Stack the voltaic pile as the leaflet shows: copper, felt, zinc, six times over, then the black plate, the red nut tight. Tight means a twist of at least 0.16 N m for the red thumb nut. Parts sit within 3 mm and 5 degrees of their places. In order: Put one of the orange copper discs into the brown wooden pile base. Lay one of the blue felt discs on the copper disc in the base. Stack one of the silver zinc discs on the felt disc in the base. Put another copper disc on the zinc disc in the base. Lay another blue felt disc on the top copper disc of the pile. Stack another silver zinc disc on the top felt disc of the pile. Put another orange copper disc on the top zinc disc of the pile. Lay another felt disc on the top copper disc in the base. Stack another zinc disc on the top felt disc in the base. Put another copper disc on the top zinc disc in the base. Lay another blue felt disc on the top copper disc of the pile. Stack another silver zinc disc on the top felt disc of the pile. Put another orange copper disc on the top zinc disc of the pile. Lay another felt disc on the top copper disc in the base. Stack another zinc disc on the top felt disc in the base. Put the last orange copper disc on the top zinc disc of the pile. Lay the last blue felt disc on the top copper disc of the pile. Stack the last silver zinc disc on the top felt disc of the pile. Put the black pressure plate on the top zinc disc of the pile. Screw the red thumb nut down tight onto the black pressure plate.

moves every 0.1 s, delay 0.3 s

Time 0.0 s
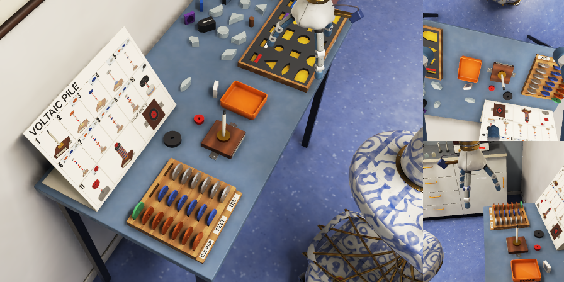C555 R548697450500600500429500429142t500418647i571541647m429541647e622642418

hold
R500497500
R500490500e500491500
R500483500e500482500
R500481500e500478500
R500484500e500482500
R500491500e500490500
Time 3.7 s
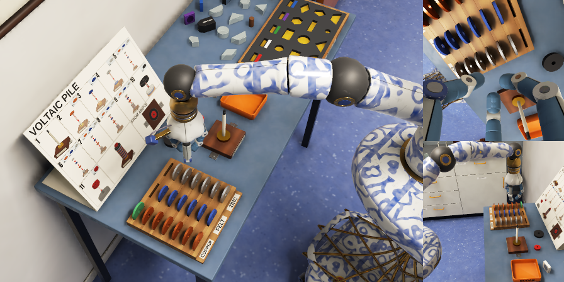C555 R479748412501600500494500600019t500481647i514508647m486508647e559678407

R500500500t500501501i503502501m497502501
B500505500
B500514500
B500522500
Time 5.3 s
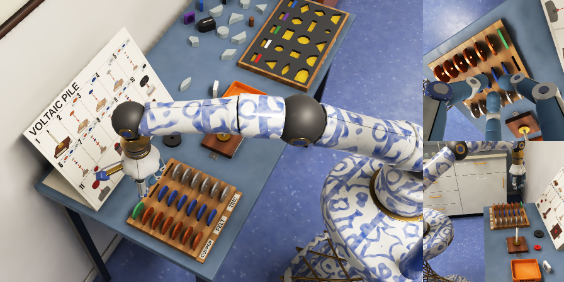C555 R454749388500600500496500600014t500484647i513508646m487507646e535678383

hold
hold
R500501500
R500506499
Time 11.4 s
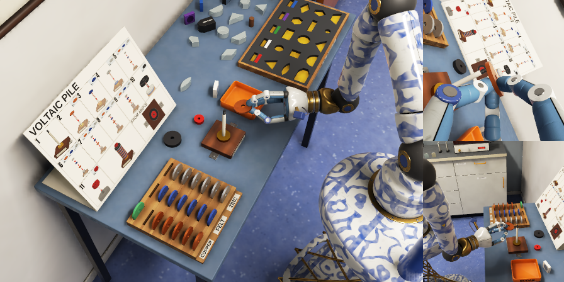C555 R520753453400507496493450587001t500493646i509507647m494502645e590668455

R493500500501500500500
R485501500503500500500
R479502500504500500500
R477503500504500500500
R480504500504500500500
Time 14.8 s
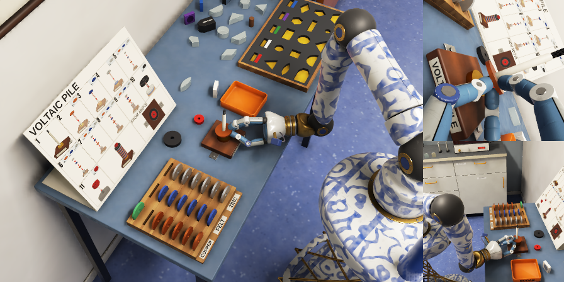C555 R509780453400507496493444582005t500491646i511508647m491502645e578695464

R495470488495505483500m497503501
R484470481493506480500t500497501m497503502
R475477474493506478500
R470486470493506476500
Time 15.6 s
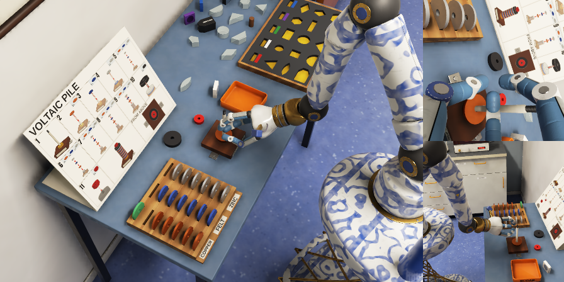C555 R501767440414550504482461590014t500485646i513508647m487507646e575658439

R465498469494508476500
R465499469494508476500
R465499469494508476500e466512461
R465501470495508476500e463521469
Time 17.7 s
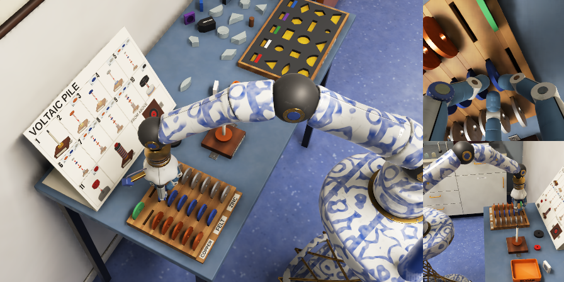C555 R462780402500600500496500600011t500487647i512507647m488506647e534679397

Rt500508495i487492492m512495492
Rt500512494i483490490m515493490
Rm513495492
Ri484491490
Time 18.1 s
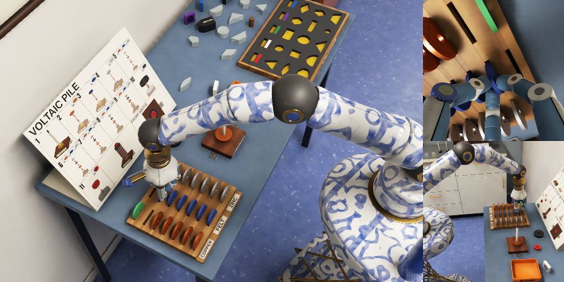C555 R462780402500600500496500600005t500489646i510506647m491504646e534680397

R501499500i485491490m512496493
R501494500
R501488501i485490490
R501479501501499504500
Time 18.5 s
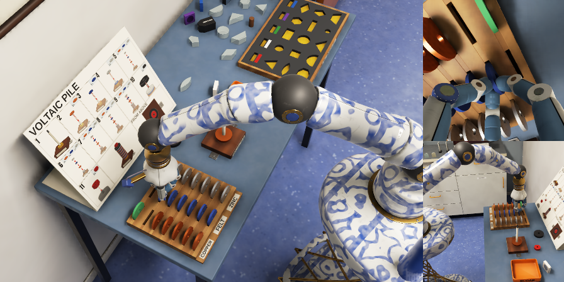C555 R462780402500600500496500600002t500491645i510506647m493503645e534680397

R503472502503498510500
R509467506505496516500
R515466512506495520500m512497494
R522471518506494521500
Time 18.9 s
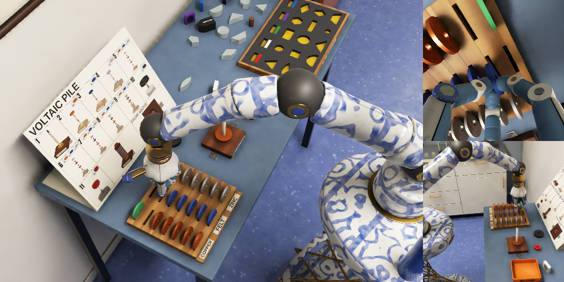C555 R462774403495600501495499600002t500491645i510506646m493503645e536676397

R527478522506494521500
R530485525506494521500
R531491527506494521500
R531496528506494522500i485489490m513498494
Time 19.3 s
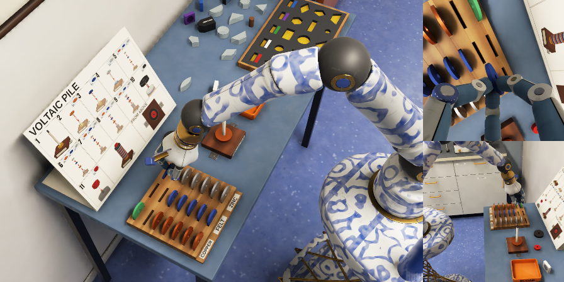C555 R468760409465593508489488599002t500492645i510506646m493503645e552655396

R531498528506493522500
R531498528505493522500
R531498527505493522500e509505532
R531499527505492522500e502512535
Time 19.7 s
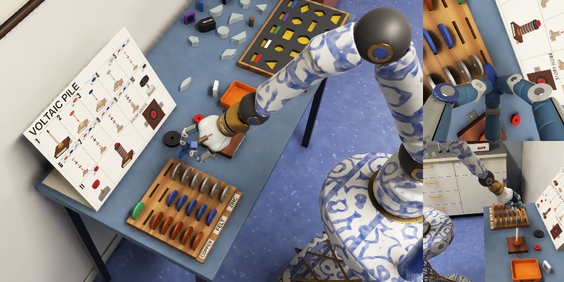C555 R481756421435576511486474596002t500492645i510506646m493503645e568644403

R530500528505492522500e499519543
R529500529504492522500t501509495m512499494e498527550
R529500530504492522500i484491490m512494491e501534554
R526503531504492522500e502542556
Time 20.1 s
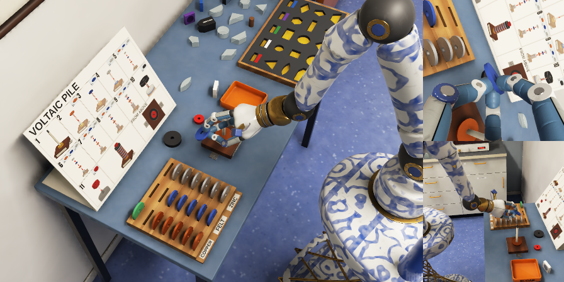C555 R494754434413550508486462592002t500492645i510505647m494503645e573645417

R522506531504493521500
R513508526503495515500
R504509518501497509500
R500507509
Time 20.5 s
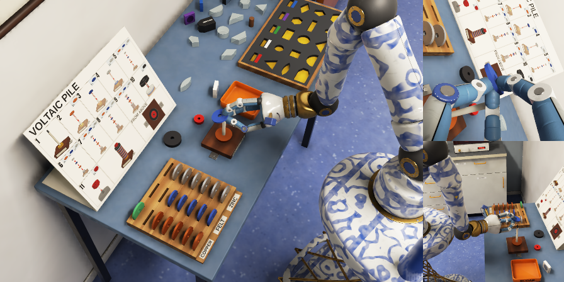C555 R505754446402519499490453588002t500492645i510506647m493502645e574658439

R499503503
hold
Rm513495493
hold
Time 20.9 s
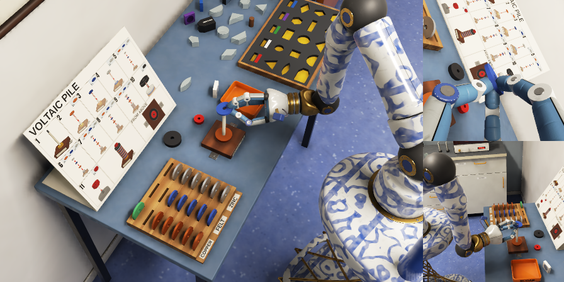C555 R507756453400508496493451587002t500492645i510506647m493502645e575670450

R500500500500500501500
R500500500501500501500
R500500499502500500500
R501502499502500500500
R501506500
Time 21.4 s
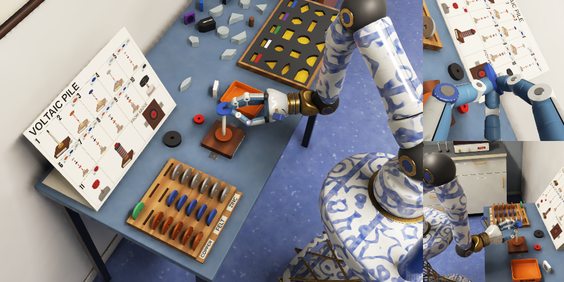C555 R507756453400507496493451587002t500492645i510506647m493502645e574670450

R500511500
R500516500
R500520500
R500524500
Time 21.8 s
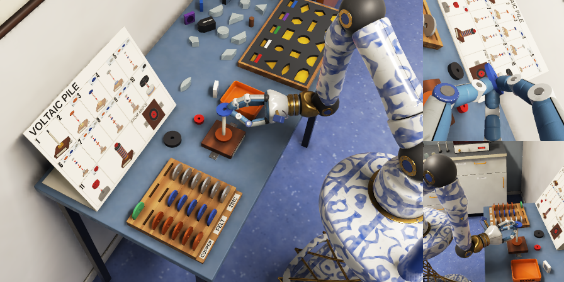C555 R508757453400507496493449585002t500492645i510506647m493502645e574672451

R500528500i485489490m513496492
R500533500
R500532500
R501524500500500499500e494523505
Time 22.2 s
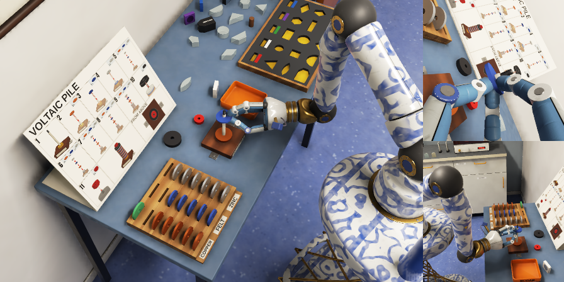C555 R507766453400506496493448585002t500492645i510506647m493502645e572680455

R501514499e494513501
R500506499
hold
hold
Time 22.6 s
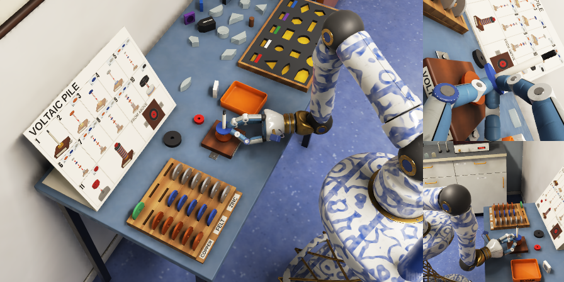C555 R507779453400506496493449585002t500492645i510505647m494502645e569693459

hold
hold
R501500500t500507496i488492493m510497495
Rt500502499i496497498m503499499
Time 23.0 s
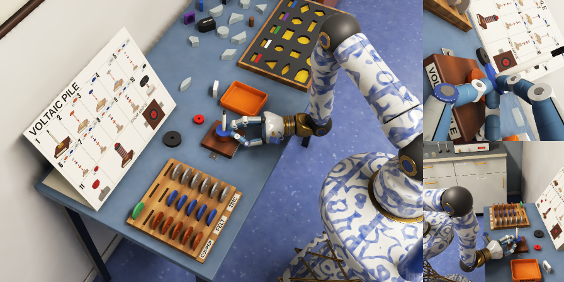C555 R507780453400507496493448585002t500492645i510505647m494502645e569695459

R502500500t500499500i501500500m499500500
R503499500t500499500i501500500m499501500
R507499500t500498499i501501499m499501499
R510497500500500499500i501501499m498502499
R509488499500503494500t500498500i502501499
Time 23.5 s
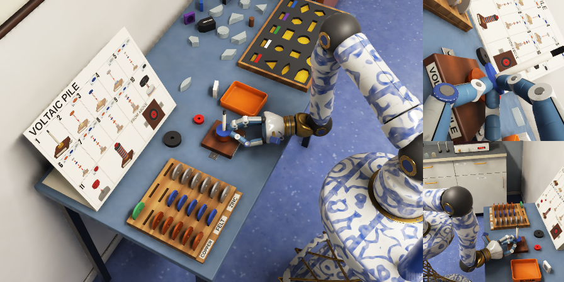C555 R508780453400507496493449585004t500490646i511506647m493502646e569695460

R506477497499506487500t500498501i501501500m497503501
R498471492498508482500t500497501m497503501
R489472487497509480500t500497501m497503502
R481477483496509479500
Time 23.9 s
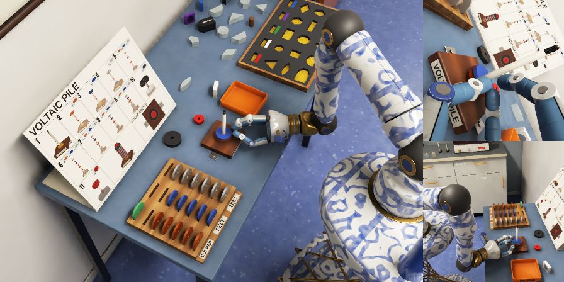C555 R511778453401511498492449586008t500488645i513507646m491504644e570690459

R476483481496509478500
R474489480495510478500
R472494480495510478500m499500500
R471497480494509478500
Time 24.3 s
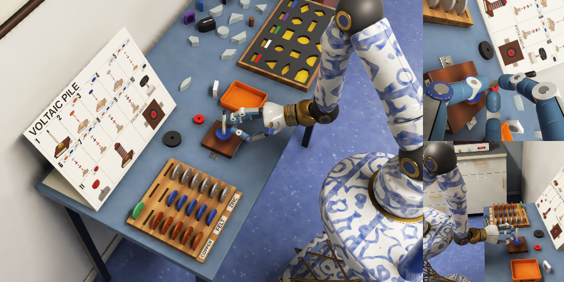C555 R507768448408539509489455589013t500485646i513508646m488507646e570662440

R471498479493509478500
R470498480493508478500
R470499480492507478500
R471501480492507477500
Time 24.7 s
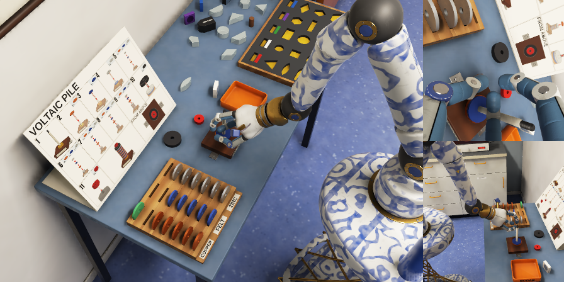C555 R496766439428567516489466593014t500485646i513508646m487507646e569648418

R471502480492506477500e471517484
R471505480492505478500
R473509484492505478500
R477516485492504478500
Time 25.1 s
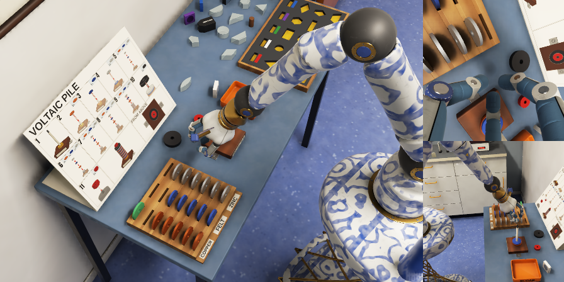C555 R484766430456589514491480598014t500485646i513508646m486507646e562648405

R481521488492504480500
R489520494495503488500
R497515498
R501508500500500500500
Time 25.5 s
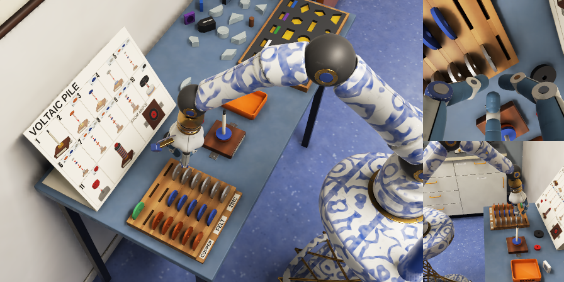C555 R473771421489599504494495600014t500485646i513508646m486507646e546663404

hold
hold
hold
hold
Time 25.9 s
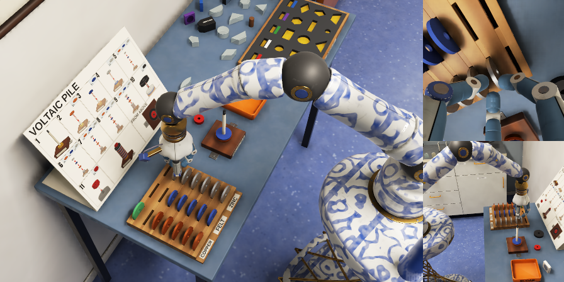C555 R471777419500600500496500600014t500485646i513508646m486507646e539673405

hold
R500504500t500504500i496498500m504498500
R499508500
R499506500t500504500i496497500m504498500
Rt500500501i500499500m505498500
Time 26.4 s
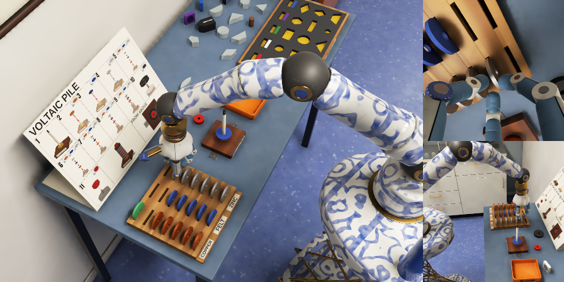C555 R471777419500600500496500600014t500485646i513508646m486507646e539673405

Rt500499500m505498500
Ri500500499m505497500
Rt500502499i497499499m502499499
Rt500507497i490495495m508496495
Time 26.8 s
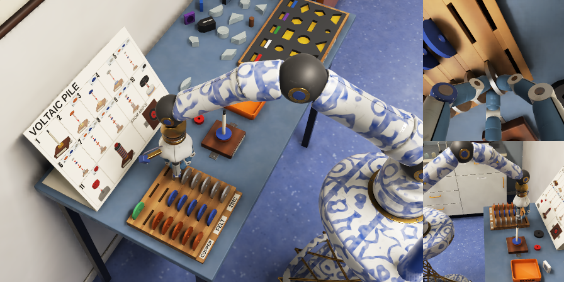C555 R470780419500600500496500600008t500488647i511506647m490505647e538674405

Rt500513494i483491490m515493489
R500499500t500515492i479489486m519491486
R500494500t500513493i480489487m518491488
R501487500500500501500m517492488
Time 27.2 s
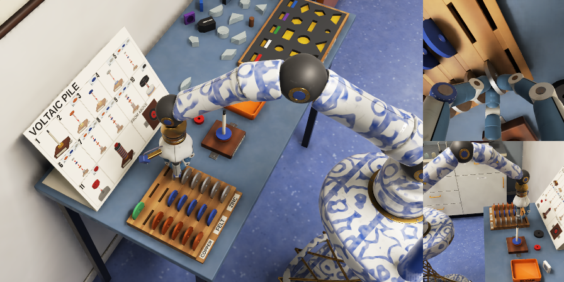C555 R470780419500600500496500600005t500489646i511506647m493503647e538674405

R503479500502499506500
R504472502504498512500
R509469505507496518500
R514471508509495522500m517492489
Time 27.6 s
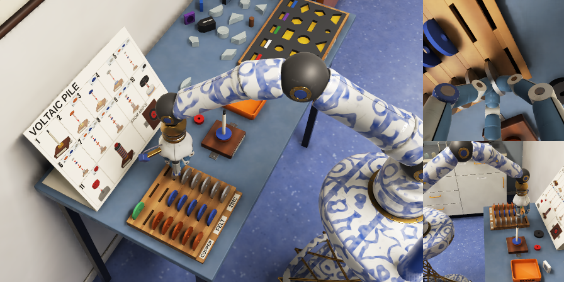C555 R470777419499600500496500600001t500492645i510506646m494502645e539672405

R520474511509495523500
R524479515508495523500
R527485518508493524500
R528490519509493524500i481488487
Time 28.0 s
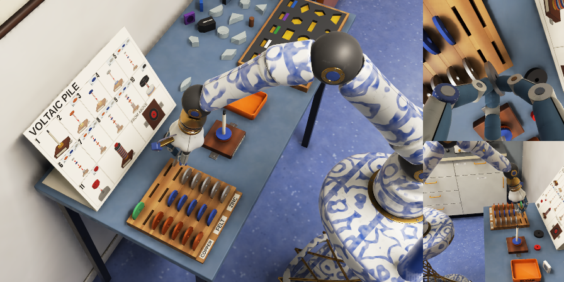C555 R473765422473596509492489599001t500492645i510506646m494502645e553655402

R529493521508492523500
R528496521507491523500e516500529
R528498521506491524500m517492488e507508532
R528499519505490524500e501516541
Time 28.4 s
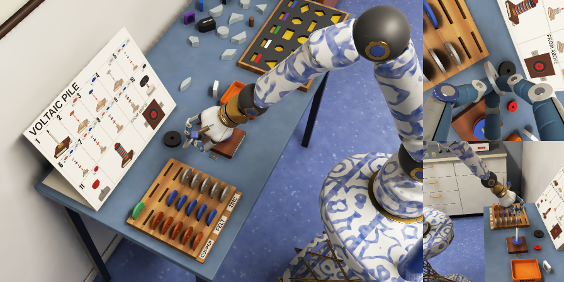C555 R483757430440578516490473596001t500492645i510506646m494502645e569644405

R528498521505489524500
R527499522504489525500
R526502524503489525500
R523505525503490524500
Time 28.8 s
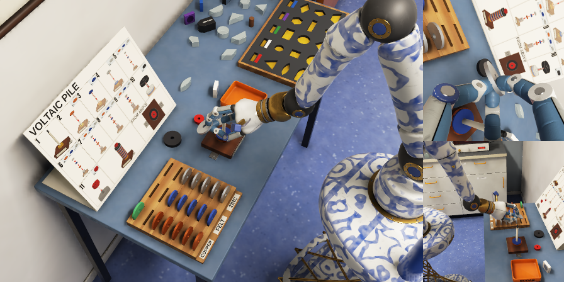C555 R495755439415551512489460591001t500492645i510506646m494502645e574646420

R515508522502492518500
R506509517501495511500
R501506509
hold
